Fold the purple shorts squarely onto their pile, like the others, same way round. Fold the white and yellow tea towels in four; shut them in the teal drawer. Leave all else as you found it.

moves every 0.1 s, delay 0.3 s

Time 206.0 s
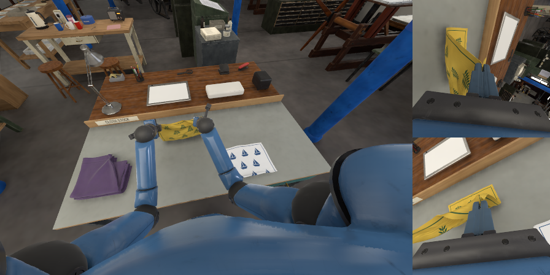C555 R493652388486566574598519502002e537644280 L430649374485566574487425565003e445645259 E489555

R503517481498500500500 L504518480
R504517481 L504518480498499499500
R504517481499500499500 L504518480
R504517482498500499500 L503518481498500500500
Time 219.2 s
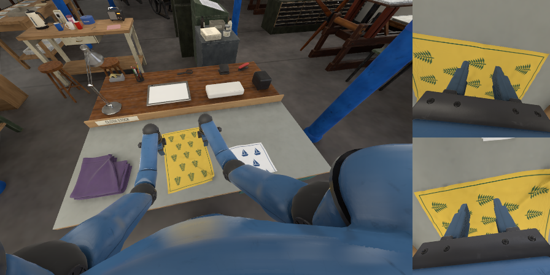C555 R500695377498600505524505403046e532633300 L430695359499600505476494597046e441637276 E489555

R500504500e499504501 L500504500e500504501
R500511500e500511501 L500511500e500511501
R500518500e500517500 L500518500e500517501
R500524500e500519501 L500524500e500519501
R500524500e499519501 L500524500e500519500
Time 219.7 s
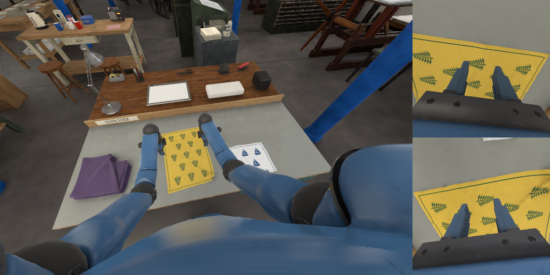C555 R500695377498600505524505403046e532632300 L430695359499600505476494597046e441636277 E489555

R500520500e500519500 L500520499e500519500
R500517500e500519500 L500517499e500519500
R500517500e500519500 L500517499e500519501
R500517500e500519500 L500518500e500519501
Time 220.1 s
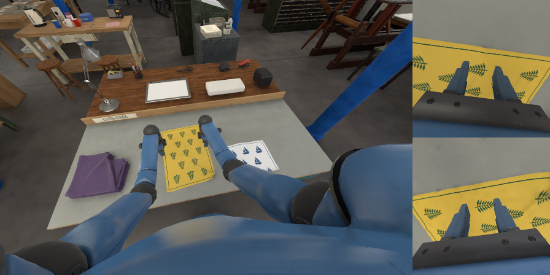C555 R500697376498600505524505403046e532632300 L430697359499600505476495597046e441636276 E489555

R500518500e500519500 L500518500e500519501
R500518500e500519500 L500518500e500519501
R500515500e500520500 L500515500e500519501
R500507500e500515500 L500507500e500514501
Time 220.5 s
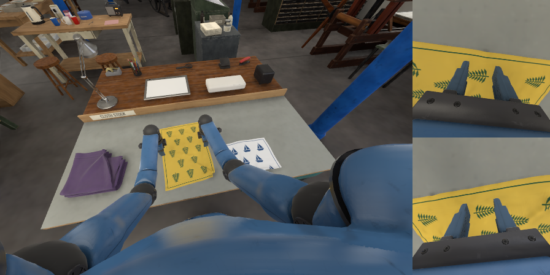C555 R500697377498600505524505403046e532633300 L430697359499600505476494597046e441637277 E489555

hold
hold
hold
hold
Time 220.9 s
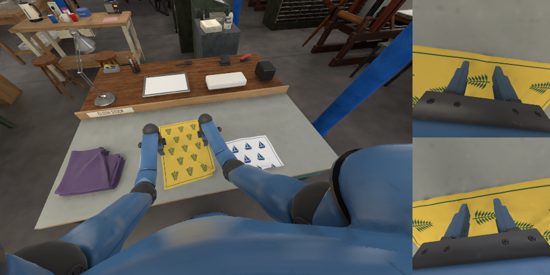C556 R500695377498600505524505403046e532633300 L430695359499600505476495597046e441637276 E489555

R500505499499500499500 L501505500499500499500
R500510499498500499500 L502510500498500499500
R499512500498500499500 L502512500497500500500
R499512500498500499500 L503512500497500500500
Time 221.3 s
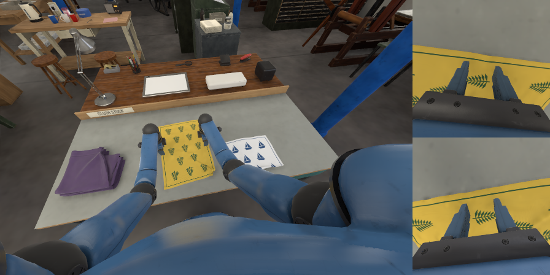C555 R500695377498600505524505403046e532633300 L430695359499600505476495597046e441637277 E489555

R499512500498500499500 L503511500498499499500
R499510500498500500500 L502510500498500499500
R500506500 L501506500499500500500
hold
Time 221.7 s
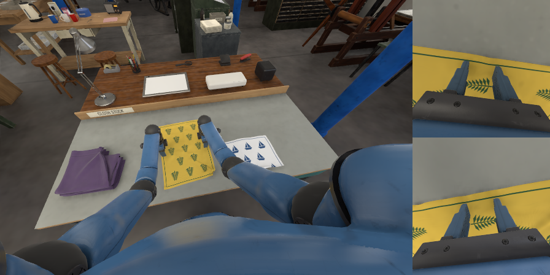C555 R500700376500600502524502403046e531631302 L431700359500600501475499597046e441635279 E489555

R500499500500500500497
R500499499500500500496
R500500499500500500509
R500500500500500500510
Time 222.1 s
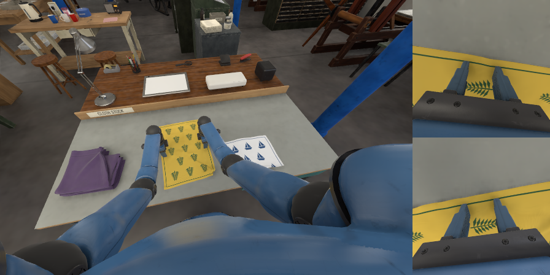C555 R499703377500600500524500403046e530629304 L432703359500600500475500597046e441634280 E489555

R500500500500500500503
hold
hold
hold
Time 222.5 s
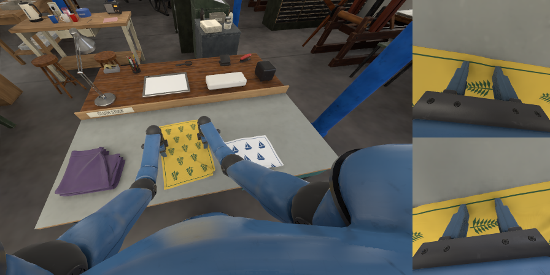C555 R499703377500600500524500403055e530629304 L432703359500600500475500597046e441634281 E489555

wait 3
L500500500
L500500501
hold
hold
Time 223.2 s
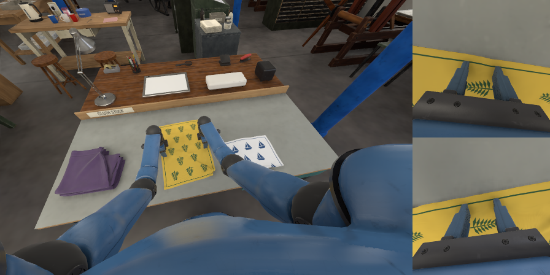C555 R499703377500600500524500403045e530629304 L432703359500600500475500597046e441634280 E489555

hold
R500500500 L500500500
R500501500 L500502500
R500503500 L500503500
R500504500 L500503500
hold
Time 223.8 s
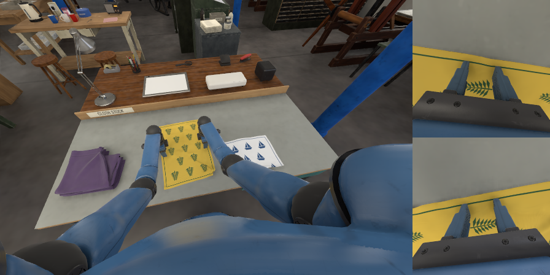C555 R499703377500600500524500403045e530629304 L432703360500600500475500597046e441634281 E489555

hold
L500504500
hold
hold
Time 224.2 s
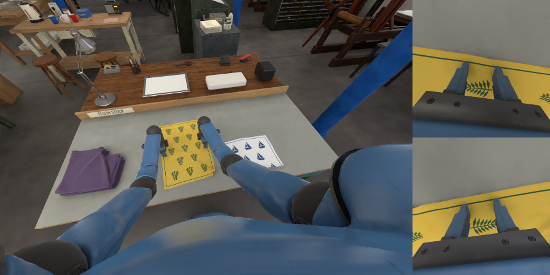C555 R499703377500600500524500403045e530629306 L431703360500600500475500597046e441634282 E489555

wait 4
L500503499
R500504499500500500490 L500503499500500500490
L500504500
hold
R500503500
hold
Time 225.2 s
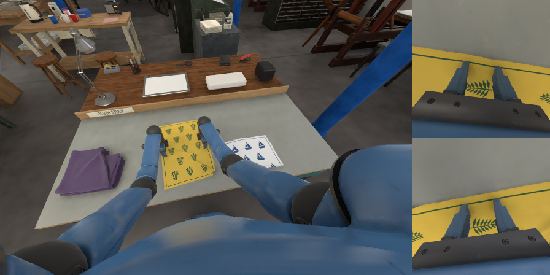C555 R499703377500600501524500403045e530629305 L431703360500600500475500597046e441634281 E489555

R500504500
R500504500500500500490 L500503499499500499490
R500504500499499500490
L500504500500500500500
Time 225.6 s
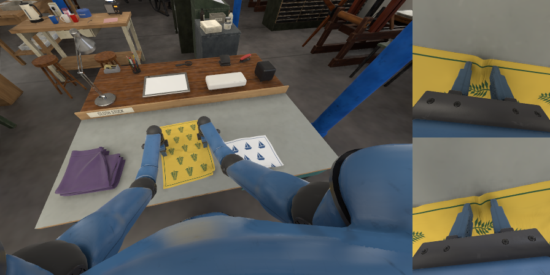C555 R499703377500600500524500403035e530629305 L431703360500600500475500597036e441634282 E489555

R500503500500500500500
R500503499500500500490 L500504500500500500490
R500504499500500500490 L500504500500500500490
R500504500500500500490
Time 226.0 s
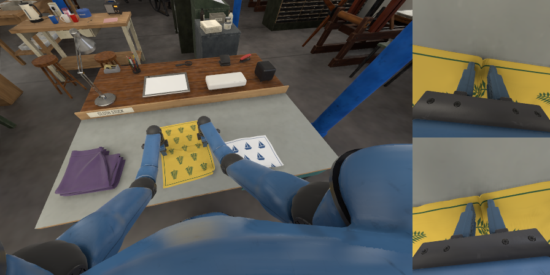C555 R499703377500600500525500403025e530629306 L431703360500600500475500597026e441634282 E489555

hold
hold
L500504499499500499500
R500504499499500500493 L500504499499500499492
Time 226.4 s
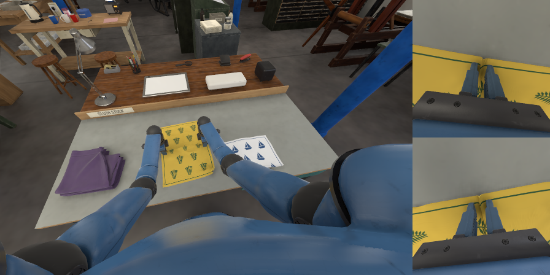C555 R499703377501600501525500403020e530629305 L431703360500600500475500597017e441634282 E489555

hold
L500505499
hold
L500504499
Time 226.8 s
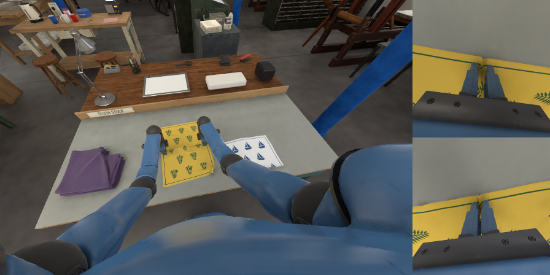C555 R499703377501600500525500403009e530629305 L431703360500600500475500597017e441634282 E489555

hold
R500504499500500500495 L500504499500500500495
hold
hold
hold
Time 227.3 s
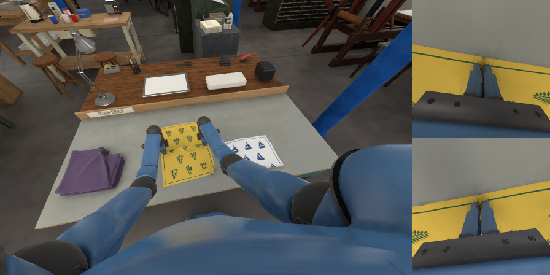C555 R499703377501600500525500403009e530629305 L431703360500600500475500597008e441634282 E489555

R500504500 L500505499
hold
hold
L500504499
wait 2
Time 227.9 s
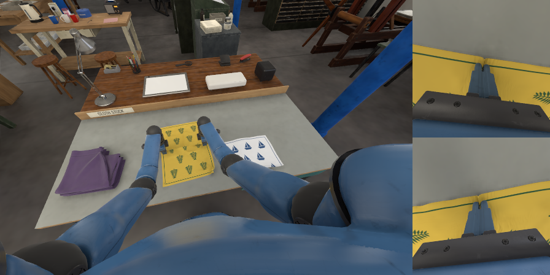C555 R499703377501600501525500403002e530629305 L431703360500600500475499597003e441634282 E489555

L500505499
hold
hold
hold
L500504499
hold
hold
L500505499
R500503500
hold
R500504500
L500504499
hold
hold
L500505499
hold
hold
hold
L500504499
hold
hold
L500505499
hold
hold
hold
L500504499
hold
hold
L500505499
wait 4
L500504499
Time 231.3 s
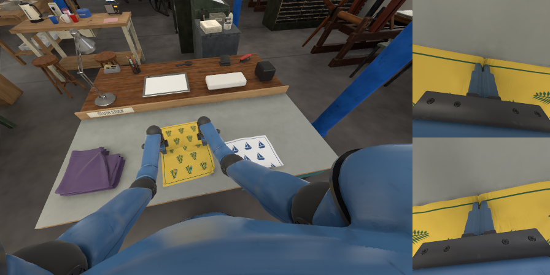C555 R499703377501600501525500403002e530629305 L431703360500600500475499597003e441634282 E489555

hold
hold
L500505499
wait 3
L500504499
hold
hold
L500505499
hold
hold
R500501500 L500502499
R500498500 L500499499
R500492500500500501500 L500493500
R500485500501500501500 L500485500501500500500
R501478499 L500477499
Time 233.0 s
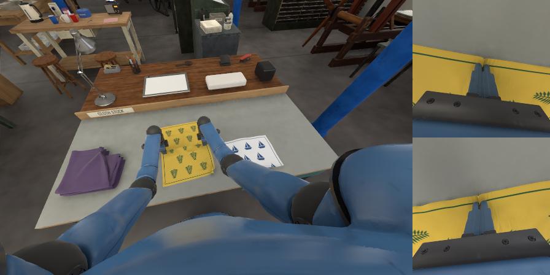C555 R499703377501600500525500403002e530629305 L431703360500600500475500597003e441634281 E489555

R501474499502501501500 L500473498502501500500
R501472500 L500472499
R500473500502500501500 L500472500502500501500
R500474500 L500472501502500501500
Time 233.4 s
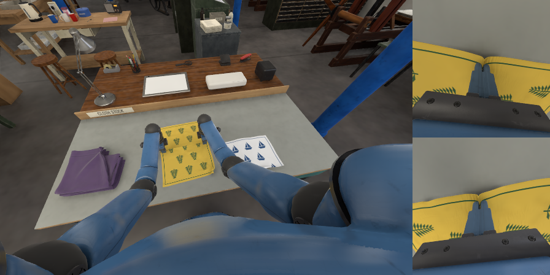C556 R499698377500600501525501403002e531631302 L432699359500600501475499597003e441635279 E489555

R500473500502500500500 L500473500502500501500
R500472500504500501500 L500472500503500501500
R500473499504500501500 L501472499504500501500
R501472499504500501500 L500472499505500501500
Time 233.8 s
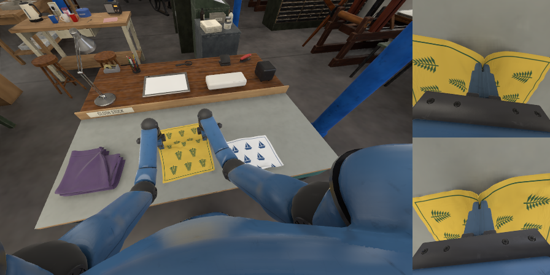C555 R500685377498600504524505403002e532632301 L432685359499600504476495597003e441636278 E489555

R500472500504500501500 L500472500504500501500
R500474500504500501500 L500472500504500501500
R500473501504500501500 L500471501504500501500
R500472501504500501500 L500471502505500501500
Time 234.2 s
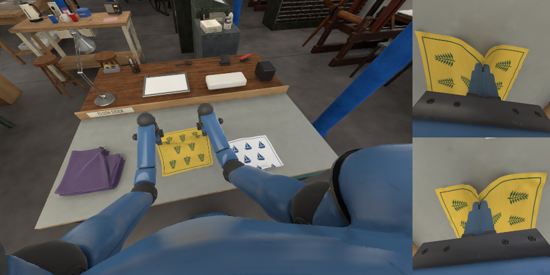C555 R500672377497599511524511404002e532633299 L432672359498599511476489596003e442637277 E489555

R500471502505501501500 L500470503505501501500
R501470502505501501500 L501469504505501502500
R502470502505501501500 L502470505506501502500
R503473503506501501500 L502475507506501501500
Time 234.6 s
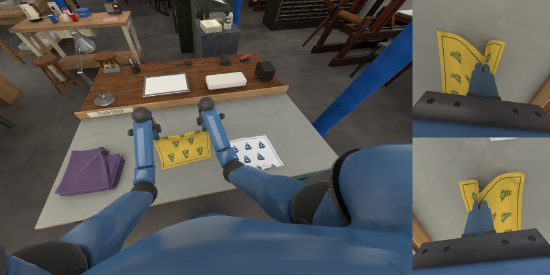C555 R500660377495598517524518405002e532633299 L432659360496598518476482595003e442636278 E489555

R504477505506501501500 L502479510506501501500
R504481512505501501500 L503482517505501501500
R504485520505501502500 L504486524505501501500
R505490526505501501500 L504492529505501501500
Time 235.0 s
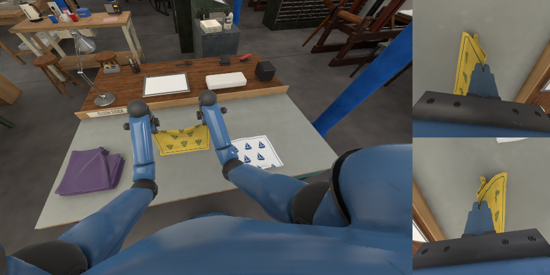C555 R500647378494597525522526406002e531632301 L432646362494596526478473594003e442634281 E489555

R506495529504501501500 L504497530504501501500
R506499528504501501500 L505500529504501501500
R506502526504501501500 L505502527504501501500
R504504522503501501500 L504504522503501501500
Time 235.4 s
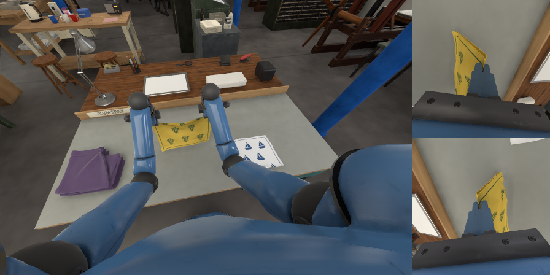C555 R502640386492594533520534408002e532629305 L434640372493594533480466592003e443630287 E489555

R503505517502501500500 L503505517503501500500
R503505511502501500500 L502505511
R502503506 L501503507501500500500
hold
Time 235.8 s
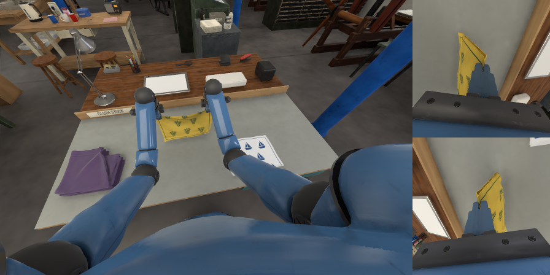C555 R505641398491592537518538409002e532626310 L436641384492592537482462591003e444626292 E489555

R500499500 L501500500
hold
hold
hold
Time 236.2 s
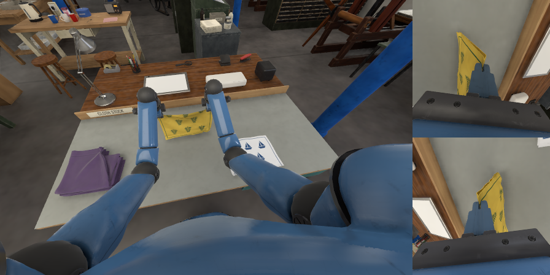C555 R506643401492592539517540410002e533625311 L436643388493592539482460590003e444625293 E489555

hold
hold
hold
hold
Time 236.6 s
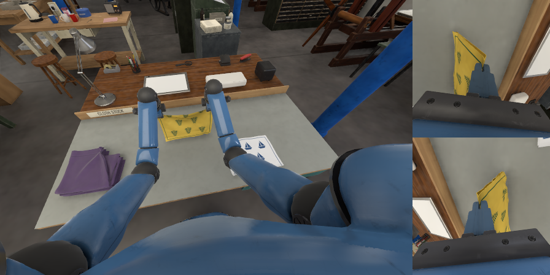C555 R505643401492592539517540410002e533625311 L436643388493592539482460590003e444625293 E489555

hold
hold
hold
hold
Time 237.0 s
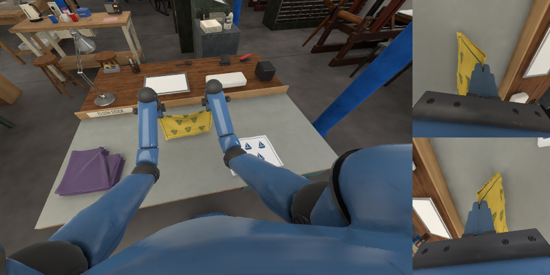C555 R505643401492592539517540410002e533625311 L436643388493592539482460590003e444625293 E489555

hold
R501501498 L500500498
R501502496 L501501496
R503504493 L502504492
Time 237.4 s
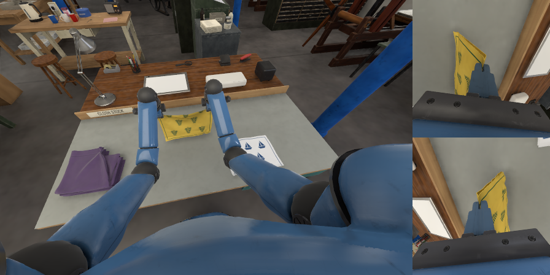C555 R505643401492592539517540410002e533625311 L436643388493592539482460590003e444625293 E489555

R504506490 L502506489
R505508486500500499500 L503507485
R506509483 L504508481499500500500
R506509481 L505508480
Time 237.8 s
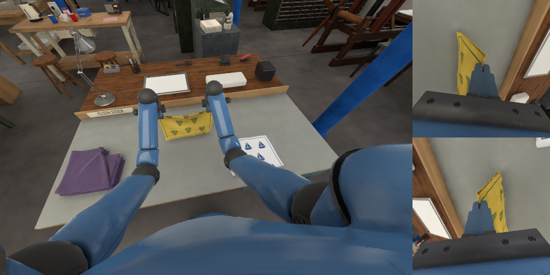C555 R506644399492592539517540410002e534627309 L437644386493592539482460590003e444626291 E489555

R505507480501499500500 L505507480501500501500
R505507480 L505507480
R505508480501500500500 L505507480501500500500
R504508480 L504508481501500500500
